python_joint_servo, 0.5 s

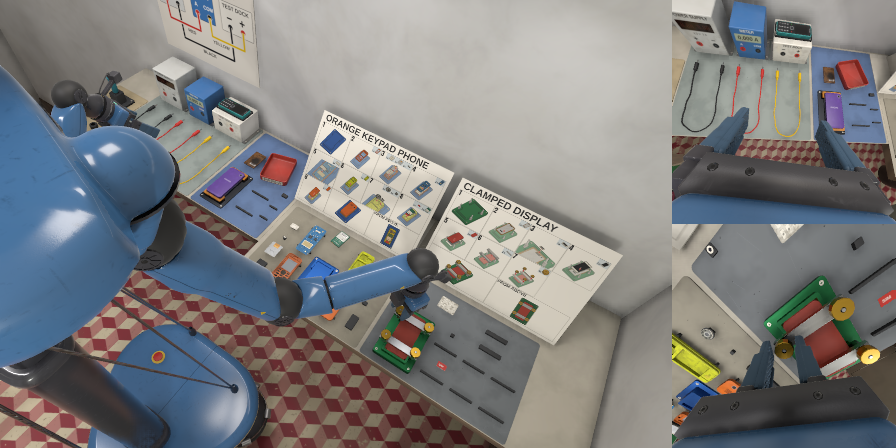R joints 41 24 76 0 -100 167, 460 -545 859, 0 0 -100, -47 -88 0, 31. L joints 29 -5 138 22 -98 154, 452 329 1029, 64 -7 -77, -11 -99 0, 94. Torso joints 713. Base. Camera -91 -599 1879, 54 27 -80, 54 -84 8
right.servo_j([0.716, 0.427, 1.322, 0.004, -1.751, 2.920])
right.gripper.move(0.031)
left.servo_j([0.513, -0.091, 2.404, 0.390, -1.703, 2.695])
left.gripper.move(0.094)
torso.move(0.713)
base.move(0.000, 0.000, 0.000)

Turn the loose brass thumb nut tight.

right.servo_j([0.714, 0.426, 1.321, 0.001, -1.751, 2.057])
